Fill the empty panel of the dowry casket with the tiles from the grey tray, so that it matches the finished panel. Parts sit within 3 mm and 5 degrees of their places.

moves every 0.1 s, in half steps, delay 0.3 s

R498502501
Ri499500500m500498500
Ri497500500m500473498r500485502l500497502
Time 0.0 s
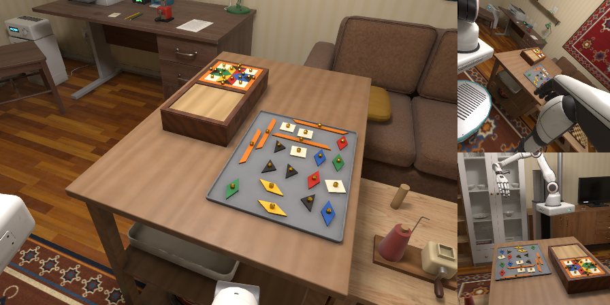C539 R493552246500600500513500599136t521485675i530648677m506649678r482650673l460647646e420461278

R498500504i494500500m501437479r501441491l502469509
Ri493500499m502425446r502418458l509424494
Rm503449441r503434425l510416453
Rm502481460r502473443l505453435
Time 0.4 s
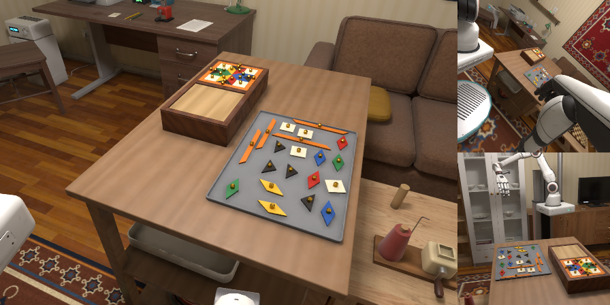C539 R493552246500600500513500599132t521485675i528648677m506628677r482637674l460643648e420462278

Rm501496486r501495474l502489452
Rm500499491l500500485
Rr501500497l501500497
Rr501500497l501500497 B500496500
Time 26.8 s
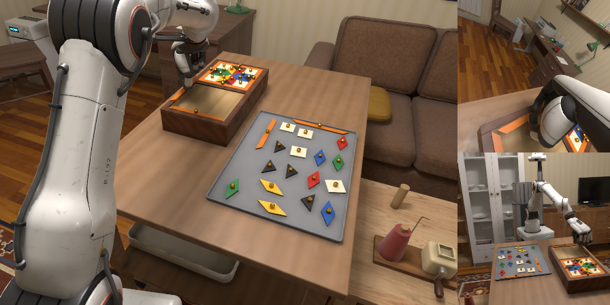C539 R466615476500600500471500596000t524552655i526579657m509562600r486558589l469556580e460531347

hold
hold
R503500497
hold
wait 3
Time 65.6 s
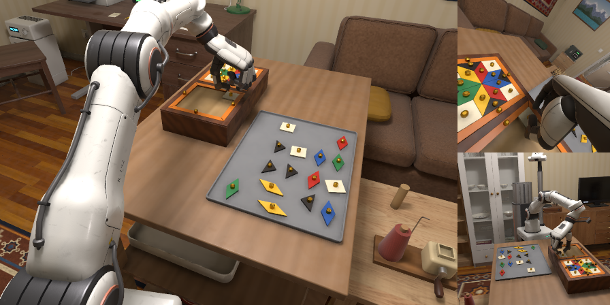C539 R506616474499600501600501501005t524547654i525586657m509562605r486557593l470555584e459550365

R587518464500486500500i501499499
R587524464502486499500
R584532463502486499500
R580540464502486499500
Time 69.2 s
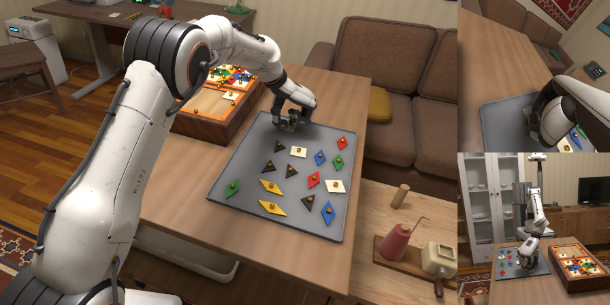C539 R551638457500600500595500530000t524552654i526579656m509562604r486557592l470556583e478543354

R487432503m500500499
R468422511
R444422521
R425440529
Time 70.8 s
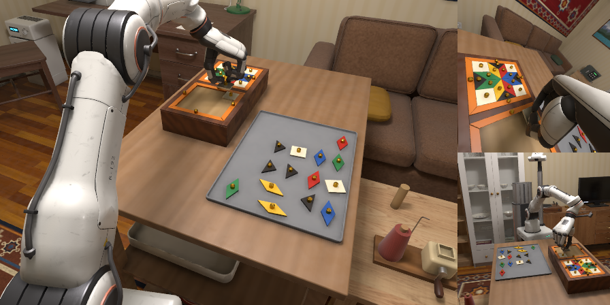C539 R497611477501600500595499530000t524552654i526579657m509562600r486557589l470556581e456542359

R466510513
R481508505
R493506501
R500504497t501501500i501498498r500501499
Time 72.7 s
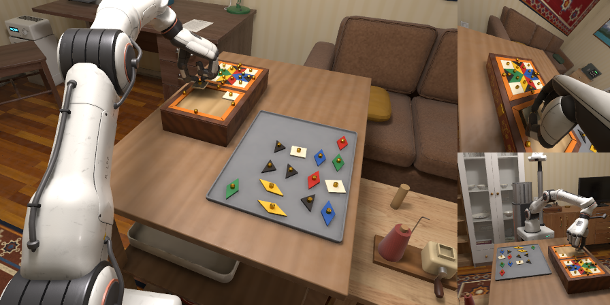C539 R478615484499600500596501528000t524552655i527578656m509562600r486558589l470556580e448550366

R500514497
R500510500
R498506501
R497504503
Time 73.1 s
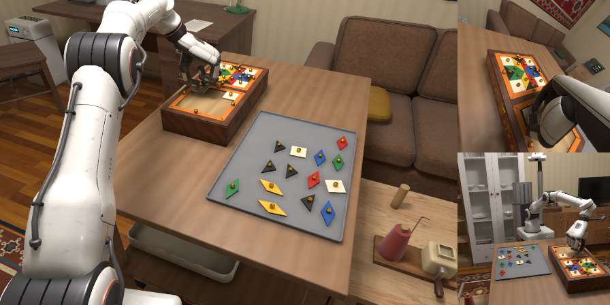C539 R479619484495600499596505526000t524552655i526579657m509562600r486558589l470556580e450552367

R498502504
Rt500501500i500499500
Rt501500500i500500501
Rt500499500i500501500
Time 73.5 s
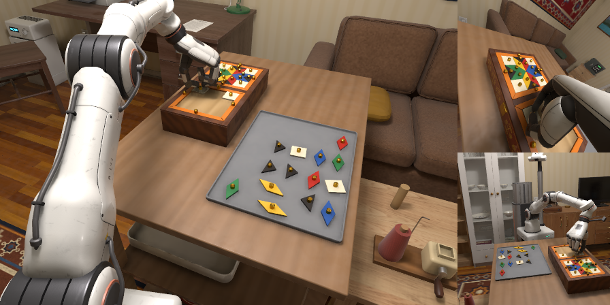C539 R478620485495600499596505526000t524552655i526579657m509562600r486558589l470556580e450553368

Rt500498500i500502500
Rt500497500i500503500
Rt500496500i499506500m500500503r500499502l500500502
Rr500500503
Rm500500503l500500503
Rm500500503r500500503
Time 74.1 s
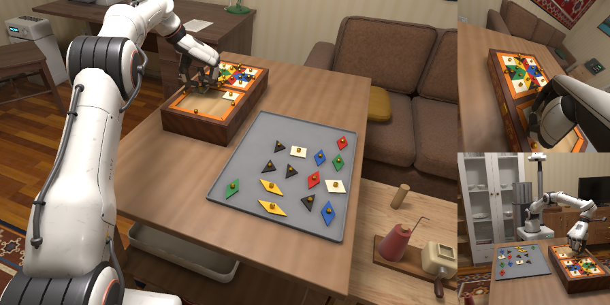C539 R478620485495600499596505526000t524550655i526581657m509562600r486558589l470556580e450554369

Rt500500499l500499502
hold
hold
hold
R502488496
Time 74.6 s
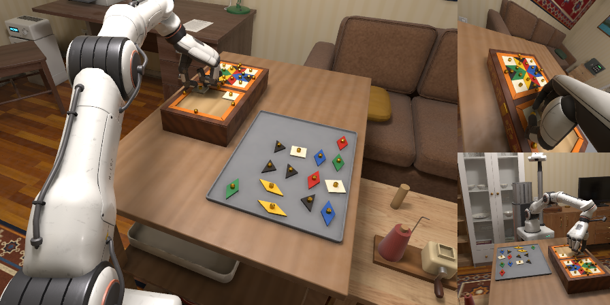C539 R478620485495600499596505526005t524548654i525586657m509562605r486557593l469555585e450554369

R508474491
R528466477
R546472461
R567480443
R580488433502502499500
R584498429500502497500
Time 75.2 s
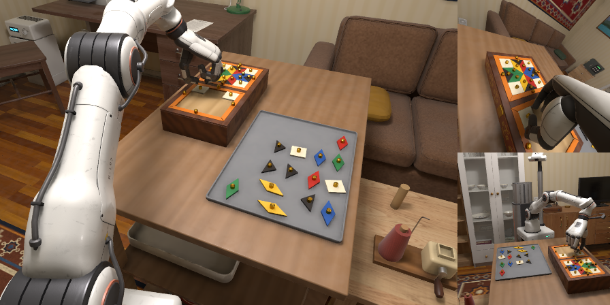C539 R480616483495600500596505526005t524548654i525586657m509562605r486557593l469555585e451551367

R584504429
R583508431
R584508429
R584512429500502497500
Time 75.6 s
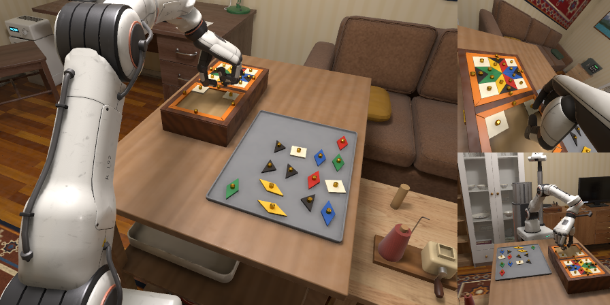C539 R497613470496600500597504525005t524548654i525586657m509562605r486557593l469555585e456537355

R583514431
R580518430
R580518430
R581522432499502496500
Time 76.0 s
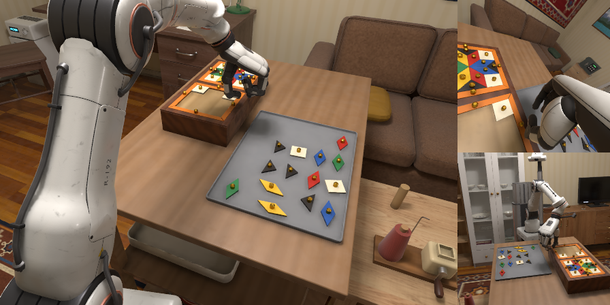C539 R516615456496600500597503525005t524548654i525586657m509562605r486557593l469555585e462529345

R581526432
R578532434
R577538436
R562542446500500497500
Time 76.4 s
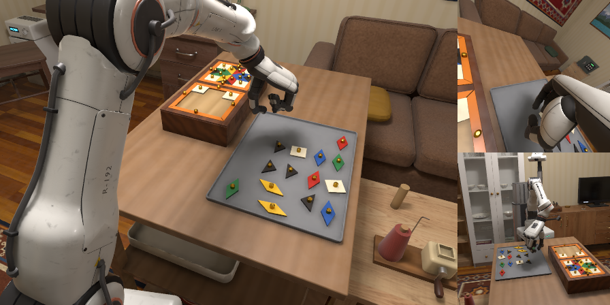C539 R534619441498600500597502525005t524548654i525586657m509562605r486557593l469555585e467525337

R546544459
R528542474
R511536488500502497500
R502524496
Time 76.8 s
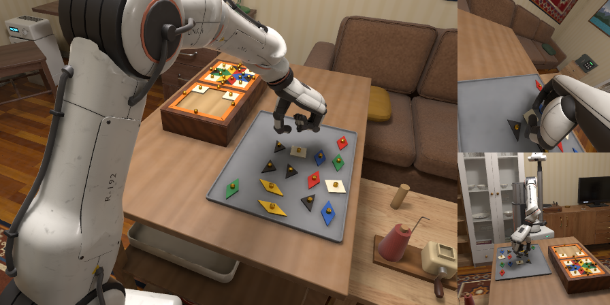C539 R550627428498600500597502525005t524548654i525586657m509562605r486557593l469555585e472525333

R500512500
hold
R499502498
hold
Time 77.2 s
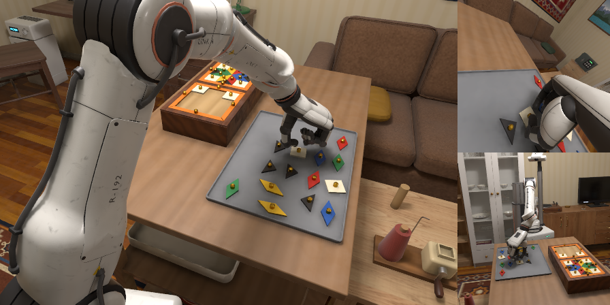C539 R554634425499600500597501524005t524548654i525586657m509562605r486557593l469555585e475526334

hold
hold
hold
R499500498
R497500500
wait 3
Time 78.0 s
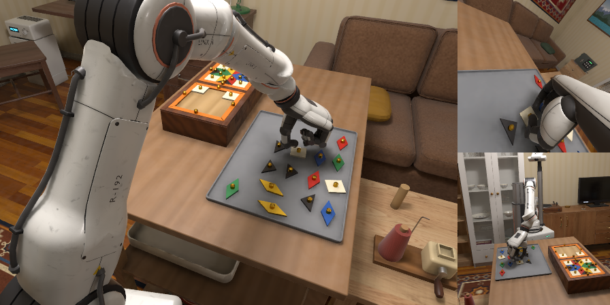C539 R554635425500600500597500524005t524548654i525586657m509562605r486557593l469555585e475526334

R499506498
R497510497
R497514497
R499514498t500502500i500496499
R499512498t500505500i501494499
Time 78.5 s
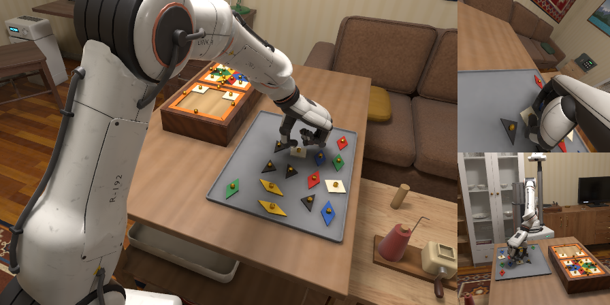C539 R554635425500600500597500524005t524548654i525586657m509562605r486557593l469555585e475526334

R499508498
Rt500503500i500495500
Rt500502500i500495500
Rt500503500i500495500
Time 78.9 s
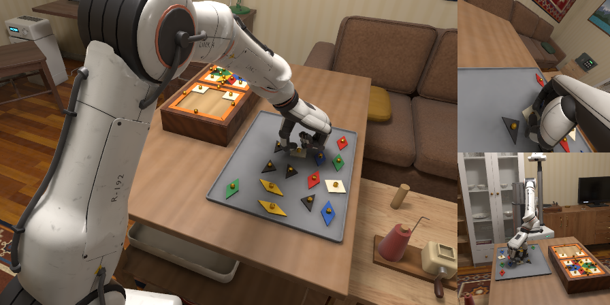C539 R554638425500600500597500524001t524550654i525583657m509562605r486557593l469555585e475527335

Rt500500499i500499499m500500499r499500499l501500499
Rm500500497r499500498l501501498
Rm500500496r500500497l500501497
R499498498t500502500i500497499r500500497
R499488498m500500498l500500498
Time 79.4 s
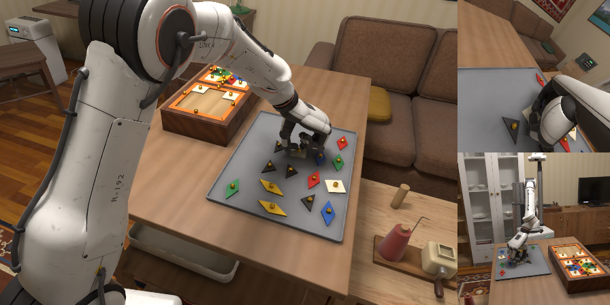C539 R554638425500600500597500524000t524552655i526579658m509561605r486557593l470555584e475527335

R497474500r500501498
R490454503l501500499
R478440508
R454434517
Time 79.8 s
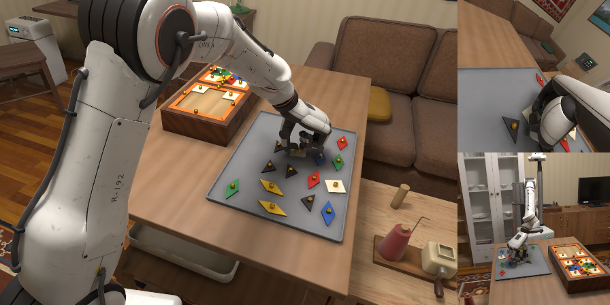C539 R554637425500600500597500524000t524551655i526579657m509562601r486557590l469556581e475526335

R434440527500502500500
R418450533
R412460535498504501500
R409470537498506501500
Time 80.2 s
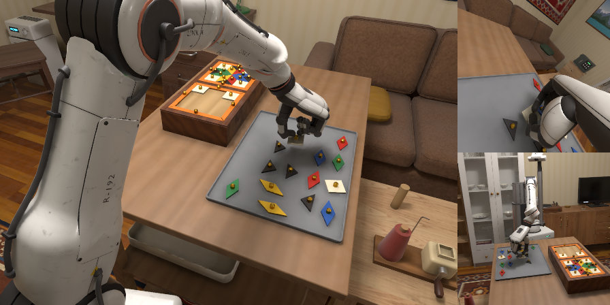C539 R549625427500600501597500524000t524551655i526578657m509562600r486558589l470556580e471523331

R407476539
R404482538498504501500
R406486537498504501500
R407492539500504500500
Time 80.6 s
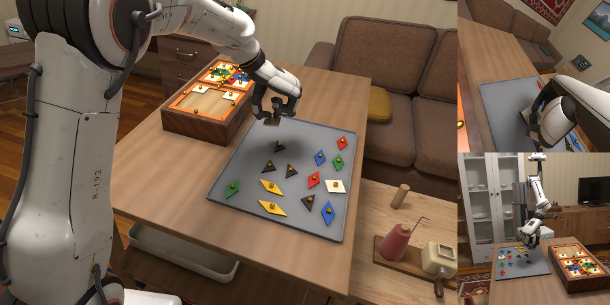C539 R531616434500600500598500520000t524551655i526578657m509562600r486558589l470556580e464521331

R409496537500504500500
R418500533500504503500
R429506528500504503500
R450512518
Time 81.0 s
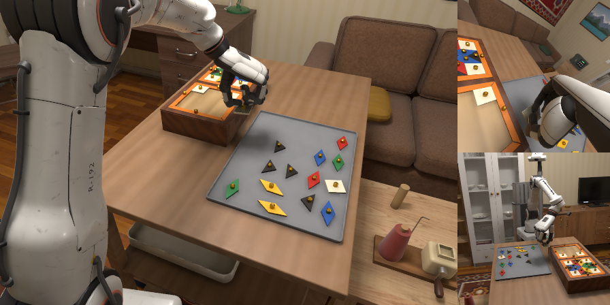C539 R510612443501600500599499517000t524551655i526578657m509562600r486558589l470556580e457522335

R468516511
R485512504
R497510500
hold
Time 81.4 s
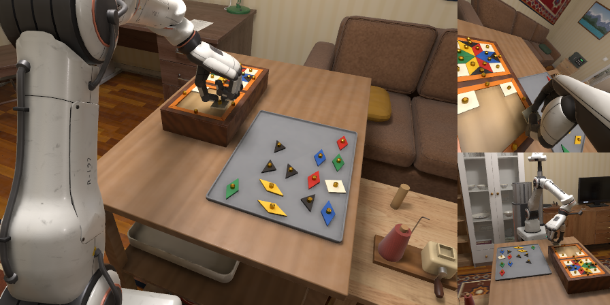C539 R494613449501600500599499514000t524551655i526578657m509562600r486558589l470556580e453525340

R502502499
hold
hold
hold
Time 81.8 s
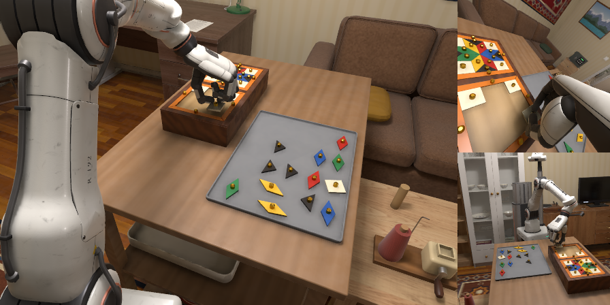C539 R492615450500600500599500514000t524551655i526578657m509562600r486558589l470556580e452525340

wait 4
R506508498501506507500
R507516499500508516500
R507520499500506513500
R502518499
R499516496
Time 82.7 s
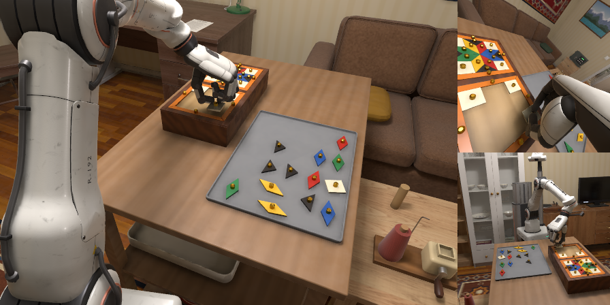C539 R493615450498600500599502513000t524551655i526578657m509562600r486558589l470556580e453526341

R499512496
R500508494
R502506493
hold
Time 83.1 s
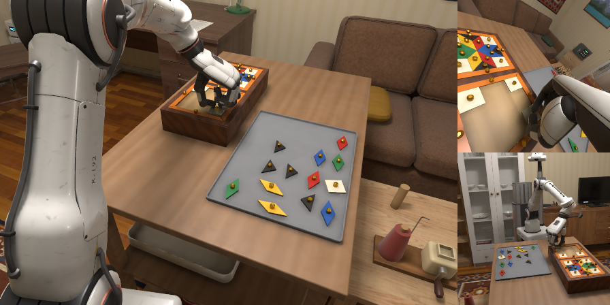C539 R493619450493600500599507510000t524551655i526578657m509562600r486558589l470556580e454527342

R502502493t501502499i500499500
Rt500501500
R502502496t500499500i500501500
Rt500498500i500502500
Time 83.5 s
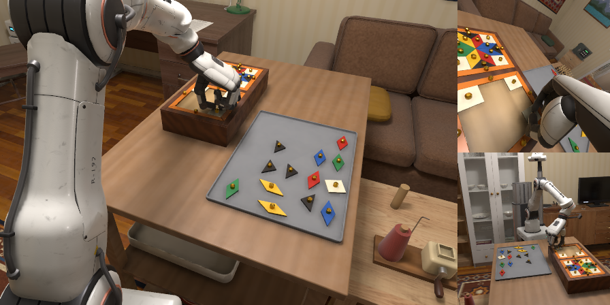C539 R493620449493600500599507510000t524551655i526578657m509562600r486558589l470556580e454526342

Rt500497500i500503500
Rt500497500i499505500m500500501r500500501
Rt500497500i499505500m500500503r500500503l500500502
Rt500499500
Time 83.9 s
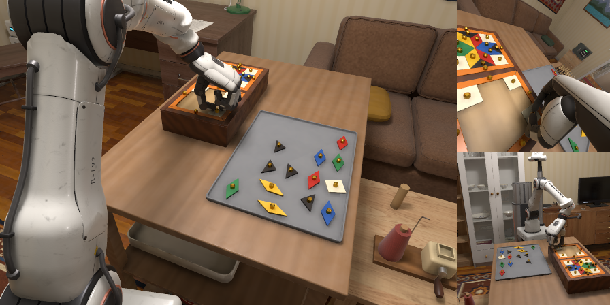C539 R494620449493600500599507510000t524550655i526580657m509562600r486558589l470556580e454526342

Rm499500503r500500503l500500503
Rr500499502
Rm500500502r500499502l501499502
hold
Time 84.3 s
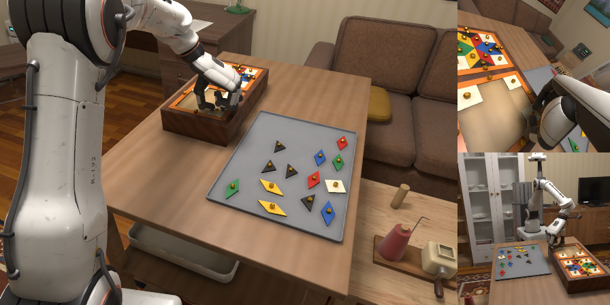C539 R494620449493600500599507510005t524547655i525585657m509562604r486558592l469556583e454526342

hold
R502488496i500500499
R509476492
R527472480
R547478463500498500500
R564492446499496498500
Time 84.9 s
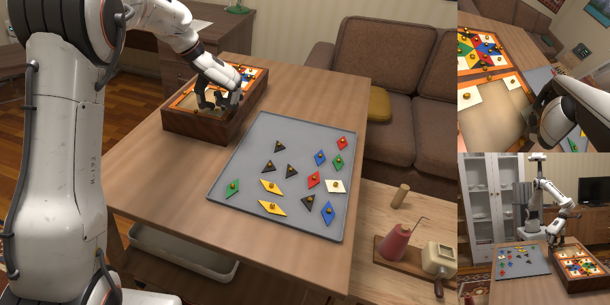C539 R494619448493600500599507510005t524547655i525585657m509561605r486557594l470555585e454526341

R576502439500496497500
R581510435500496497500
R581514435500496497500
R579518436500496497500
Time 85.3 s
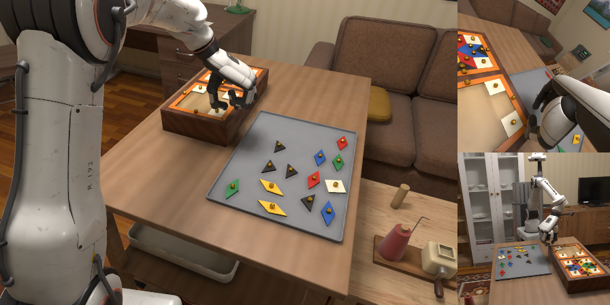C539 R505615440493600500599507512005t524547655i525586656m509561605r486557594l470555585e457522335

R579520436500496497500
R581522435500498497500
R579522436499498496500
R579522436500496494500
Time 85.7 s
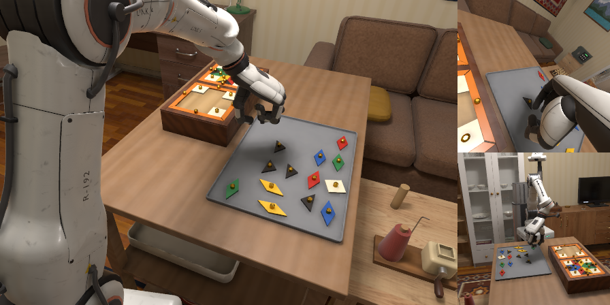C539 R523618426495600500599505516005t524547655i525586656m509561605r486557594l470555585e461519326

R578524437502496496500
R579526436500496497500
R578526437499496496500
R578528437
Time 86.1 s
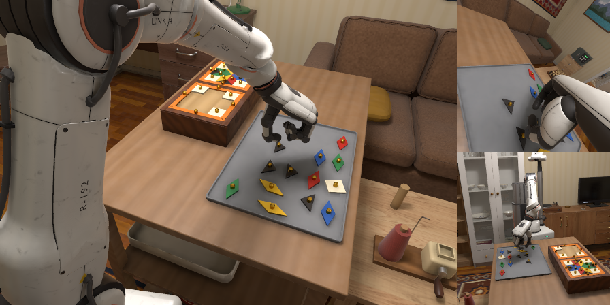C539 R541623413496600500598504519005t524547655i525586656m509561605r486557594l470555585e464517321

R576530439502498496500
R570528444502496496500
R558524454
R541518468499498496500
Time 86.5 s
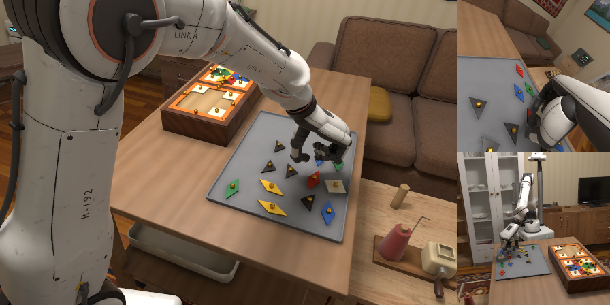C539 R559629400497600500598503522005t524547655i525586656m509561605r486557594l470555585e469518318

R528514477
R514510486
R505508493
hold
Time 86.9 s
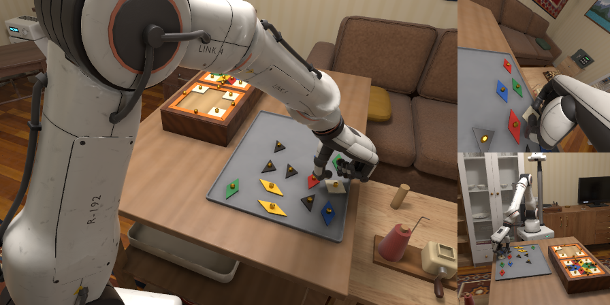C539 R571634391499600500597501524005t524547655i525586656m509562605r486557594l470555585e475519317

R500502500
hold
hold
hold
